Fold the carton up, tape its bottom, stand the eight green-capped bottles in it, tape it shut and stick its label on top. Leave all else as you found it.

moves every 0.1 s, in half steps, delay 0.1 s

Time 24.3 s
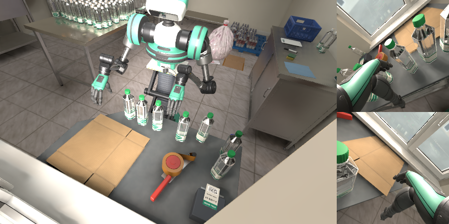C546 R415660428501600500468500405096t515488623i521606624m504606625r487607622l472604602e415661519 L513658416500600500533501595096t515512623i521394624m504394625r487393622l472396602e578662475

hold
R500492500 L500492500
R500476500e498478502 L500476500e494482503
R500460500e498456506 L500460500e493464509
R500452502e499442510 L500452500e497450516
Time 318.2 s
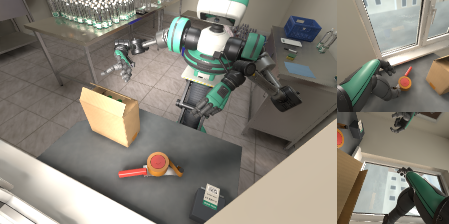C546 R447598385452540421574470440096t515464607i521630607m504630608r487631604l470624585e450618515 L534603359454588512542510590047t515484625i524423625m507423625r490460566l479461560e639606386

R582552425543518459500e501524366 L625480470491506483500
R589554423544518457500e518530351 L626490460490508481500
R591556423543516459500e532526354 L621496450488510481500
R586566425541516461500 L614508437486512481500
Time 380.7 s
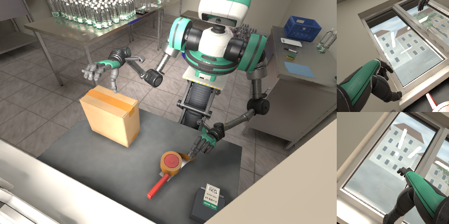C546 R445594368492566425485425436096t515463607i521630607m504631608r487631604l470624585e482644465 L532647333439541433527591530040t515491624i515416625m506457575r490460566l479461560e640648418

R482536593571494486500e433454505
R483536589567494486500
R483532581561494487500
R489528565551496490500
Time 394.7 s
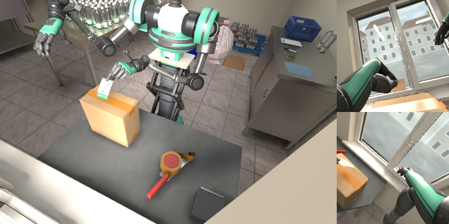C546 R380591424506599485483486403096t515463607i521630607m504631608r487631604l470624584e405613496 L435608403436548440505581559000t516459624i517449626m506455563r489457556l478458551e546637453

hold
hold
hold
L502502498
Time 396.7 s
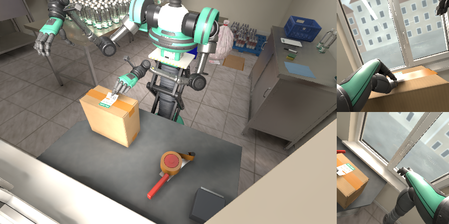C546 R380590424506599484482486403096t515463607i521630607m504631608r487631604l470624584e405613497 L437628402444571457515560579000t515460624i517449626m506455563r489457556l478458551e549636452

Lt501497499i500503499
Lt500501500i500499500
Lt500502500
Lt500503500i500498500
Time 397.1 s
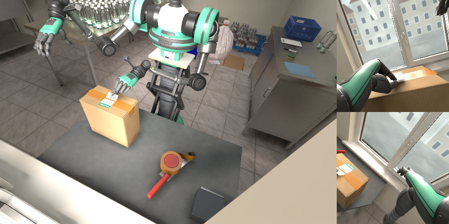C546 R380591424506599484482486403096t515463607i521630607m504631608r487631604l470624584e405613496 L437628402444571457515560579000t515461624i517449626m506455563r489457556l478458551e549636452

Lt500503500i500497500
Lt500507500i499488501m500501502r500501501l500501501
Lt500515501i498480500m500501505r500501502
L498508498t499520501i498479496m500500506r500502506l501502505
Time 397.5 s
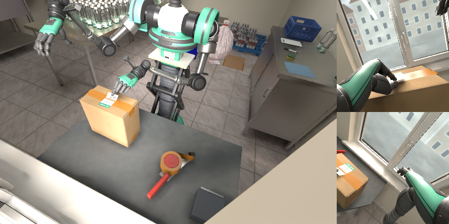C546 R380591424506599484483486403096t515463607i521630607m504631608r487631604l470624584e405613496 L437628402444571457515560579000t516461623i517446626m506455563r490457556l478458551e549636452

Lt499523501i499491498m500503505r500501504l501501504
Lt498524502i499500500m500502504r501503504l501501506
Lt498524503m500501505r500501505
Lt497525503i500503501m500500502l501501504
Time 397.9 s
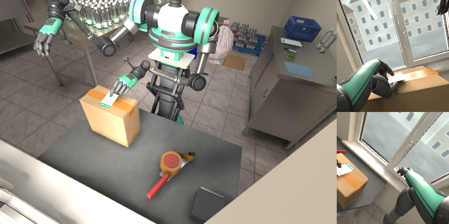C546 R379591424506599485483486403096t515463607i521630607m504631608r487631604l470624584e405613496 L437628401444571456514560579008t517466621i515430624m506458570r490459561l478460556e549636451

Lt496527503m500500502r500499503l500500502
Lt496528503m500499502
Lt496529504
Lt496529503
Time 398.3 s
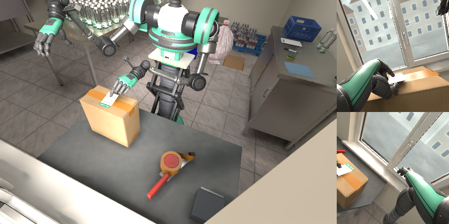C546 R379591424506599485483486403096t515463607i521630607m504631608r487631604l470624584e405613496 L437628401444571456514560579009t517469621i515432626m506458573r490460566l478461560e549636451

Lt496529503
hold
Lt496529502
hold
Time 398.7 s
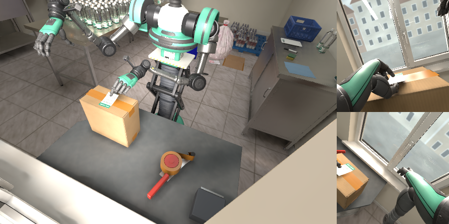C546 R380591424506599484483486403096t515463607i521630607m504631608r487631604l470624584e405613496 L437627401444570456514560579011t517470622i515432626m506457574r490460566l478461560e549636451

Lt495530502
L500514506
L506508519506500495500
L512500529511500491500t495530501
L510492527515500485500t494529501
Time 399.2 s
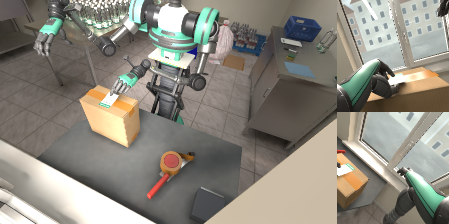C546 R380591424506599484482486403096t515463607i521630607m504631608r487631604l470624584e405613497 L438627402444571457515559579013t517473624i515432626m506457574r490460566l478461560e549636452

L503486514518502477500t494527500e474484474
L496484498520502472500e460468449
L491474483521502468500t501488500e449454434
L490474479521502466500t503476500e443446437
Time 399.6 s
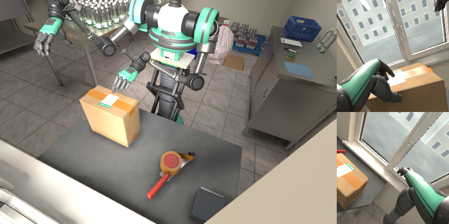C546 R379591424506599484482486403096t515463607i521630607m504631608r487631604l470624584e405613496 L439624406455582466522547585041t511500625i515432626m506457574r490460566l478461560e544634447

L486472477521502466500t504476500e440446449
L479480464518502471500t502486499e441448465
L470492445514502477500e444452473
L462506425507500487500e463450467
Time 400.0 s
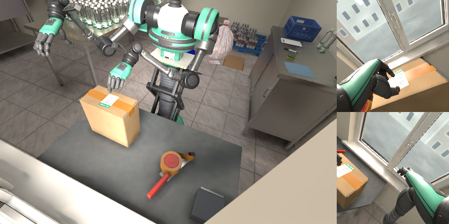C546 R379591424506599485482486403096t515463607i521630607m504631608r487631604l470624584e405613496 L437620401474594479532528590017t515476625i515432626m506457574r490460566l478461560e533624437

L461518416e477452462
L471530433e492470475
L487536465500500502500
L500532498
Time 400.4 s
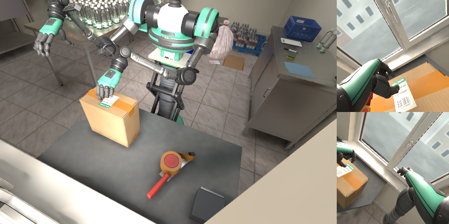C546 R379591424506599485482486403096t515463607i521630607m504631608r487631604l470624584e405613496 L430624387481597483534523591015t515474624i515432626m506457574r490460566l478461560e527614431

L509522517
L514510529
L517506536
L519504540
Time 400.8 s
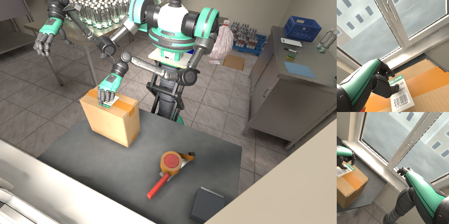C546 R379591424506599484483486403096t515463607i521630607m504631608r487631604l470624584e405613496 L431628388480596483534523591012t515471624i515432626m506457574r490460566l478461560e529617432

L521502540t500504501
L519492538
L517478534t499506501
L516442523t500503501
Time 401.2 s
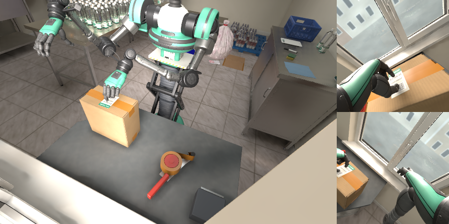C546 R379591424506599485483486403096t515463607i521630607m504631608r487631604l470624584e405613496 L435628396480596483534523591013t515472624i515432626m506457574r490460566l478461560e532621434

L521414510t500500499e492474477
L545412490t500498500e520460451
L573434470e562452433
L594454456e592452431
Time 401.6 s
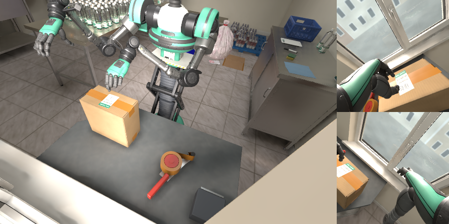C546 R379591424506599484482486403096t515463607i521630607m504631608r487631604l470624584e405613496 L440614398480596483534524591015t515474624i515432626m506457574r490460566l478461560e533617430

L602464452e598466450
L604468452e592484474
L602468454e585492487
L600468454
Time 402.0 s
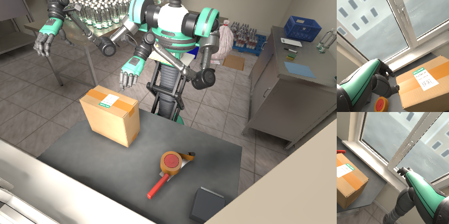C546 R380591424506599485483486403096t515463607i521630607m504631608r487631604l470624584e405613496 L459606389479596483534524591014t515474625i515432626m506457574r490460566l478461560e551610420

L598470454
L588472457
L573478466
L544486480
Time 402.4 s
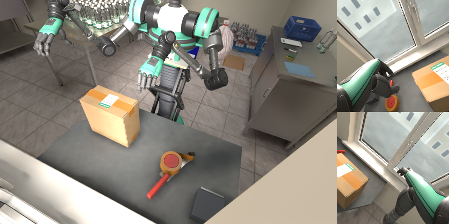C546 R379591424506599484482486403096t515463607i521630607m504631608r487631604l470624584e405613496 L478600380480596483534524591014t515474625i515432626m506457574r490460566l478461560e566608419

hold
hold
hold
hold
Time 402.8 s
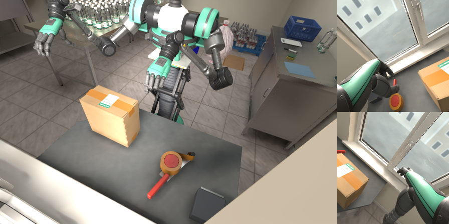C546 R379591424506599484482486403096t515463607i521630607m504631608r487631604l470624584e405613496 L484598378480596483534523591014t515474625i515432626m506457574r490460566l478461560e571608419

hold
Lt500502500i500498500
Lt500508500i500493500
Lt500513500i500488500
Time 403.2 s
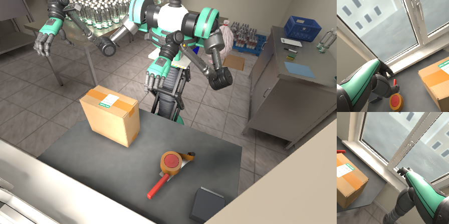C546 R379591424506599484483486403096t515463607i521630607m504631608r487631604l470624584e405613496 L484598378480596483534523591015t515474625i515432626m506457574r490460566l478461560e571608419

Lt500517500i500484500
Lt500518500i500483500
Lt500517500i500484500
Lt500511499
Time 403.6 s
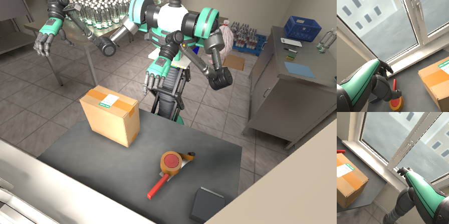C546 R379591424506599484482486403096t515463607i521630607m504631608r487631604l470624584e405613496 L484598378480596483534523591041t515491625i515415626m506456574r490460566l478461560e571608419

hold
hold
hold
hold
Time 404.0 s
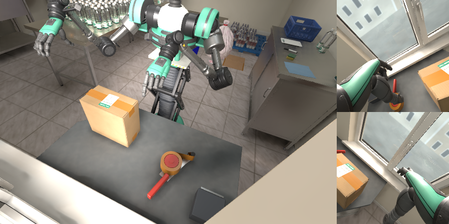C546 R379591424506599484482486403096t515463607i521630607m504631608r487631604l470624584e405613496 L484598378480596483534523591056t515502624i515405626m506456574r490460566l478461560e571608419

hold
hold
hold
hold
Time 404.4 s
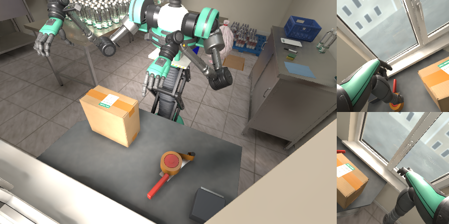C546 R379591424506599484482486403096t515463607i521630607m504631608r487631604l470624584e405613496 L484598378480596483534523591057t515502624i515405626m506456574r490460566l478461560e571608419

hold
hold
hold
hold
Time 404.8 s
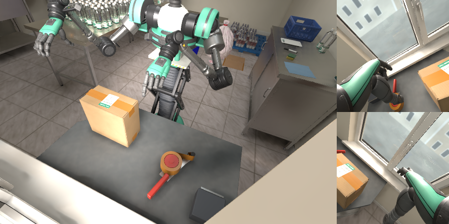C546 R379591424506599484482486403096t515463607i521630607m504631608r487631604l470624584e405613496 L484598378480596483534523591057t515502624i515405626m506456574r490460566l478461560e571608419

done
